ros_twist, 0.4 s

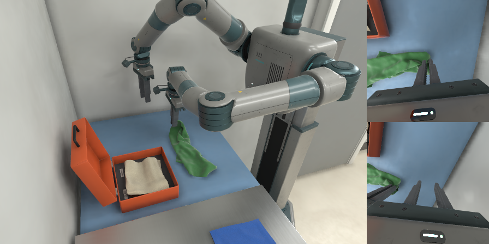R 513 -379 168, 0 0 -100, 5 -100 0, 44. L 438 -223 86, -1 -12 -99, -12 -99 12, 9. Base. Camera 883 617 749, -42 -71 -57, -87 50 2

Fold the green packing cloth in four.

right_twist: {linear: {x: 0.000, y: 0.000, z: 0.000}, angular: {x: 0.00, y: 0.00, z: 0.00}}
right_gripper: {position: 0.044}
left_twist: {linear: {x: 0.016, y: 0.117, z: 0.112}, angular: {x: -0.02, y: 0.00, z: 0.02}}
left_gripper: {position: 0.007}
cmd_vel: {linear: {x: 0.000, y: 0.000}, angular: {z: 0.000}}
